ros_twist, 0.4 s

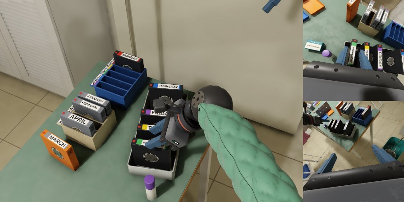R 806 -98 272, 41 64 -65, 75 -65 -16, 110. L 898 384 142, 65 17 -74, 25 -97 0, 36. Camera 605 829 887, 36 -56 -75, -88 -47 -7

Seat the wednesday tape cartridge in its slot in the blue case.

right_twist: {linear: {x: 0.000, y: -0.001, z: 0.000}, angular: {x: 0.00, y: 0.00, z: 0.00}}
right_gripper: {position: 0.110}
left_twist: {linear: {x: -0.001, y: -0.004, z: -0.023}, angular: {x: 0.00, y: 0.00, z: 0.00}}
left_gripper: {position: 0.036}
